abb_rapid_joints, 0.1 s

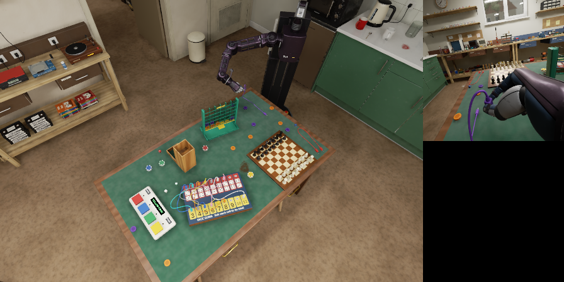R joints 52 77 -70 73 160 -70 -44, 430 -327 212, -27 76 -59, 88 44 17, 2, tips 13 29 105, 13 49 106, 6 37 55, -9 35 48, -18 35 44. Torso joints 665. Base. Camera 1856 -356 1472, -58 -9 -81, -16 99 0
MoveAbsJ [52.5,77.0,-70.1,72.9,160.3,-70.0,-44.4], vmax, fine, tool0;
g_MoveTo 1.6;
Set_thumb [12.8,28.9,104.5];
Set_index [13.2,49.3,105.8];
Set_middle [5.8,36.9,54.9];
Set_ring [-8.6,35.4,48.4];
Set_little [-18.5,34.6,44.0];
Set_torso [665.2];
Set_base [0.0,0.0,0.0];

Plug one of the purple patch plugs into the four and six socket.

MoveAbsJ [52.2,79.4,-70.6,73.9,161.0,-68.7,-37.4], vmax, fine, tool0;
g_MoveTo 0.0;
Set_thumb [13.5,35.8,102.6];
Set_index [14.3,41.7,103.6];
Set_middle [5.8,37.4,54.4];
Set_ring [-8.7,35.4,48.4];
Set_little [-17.7,33.8,43.7];
Set_base [-0.2,-0.1,0.0];
